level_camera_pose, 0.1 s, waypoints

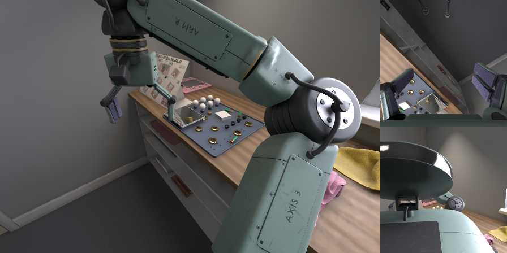R -112 195 319, 0 100 0, -100 0 0, 120. Base. Camera 443, 0 56 83, 100 0 0
R472549330500600500400500500120 B500500500

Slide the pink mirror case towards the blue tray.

B514516485
